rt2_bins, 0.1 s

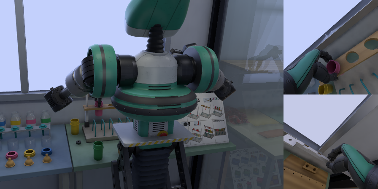R 577 -384 339, 16 -1 -99, 99 -4 16, 3, tips 16 37 124, 24 55 125, 7 56 124, -10 43 56, -22 41 51. L 570 105 166, 1 0 -100, -100 1 -1, 38, tips 15 -19 124, 24 -73 125, 6 -72 125, -11 -43 56, -22 -42 51. Base. Camera -945 391 724, 89 -33 -31, -32 -94 6

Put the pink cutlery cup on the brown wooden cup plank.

0 128 128 128 128 128 128 255 128 128 128 128 128 128 128 128 128 128 128 128 128 128 128 128 128 127 128 128 128 192 128 128 128 128 128 128 128 128 128 128 128 128 128 128 128 128 128 128
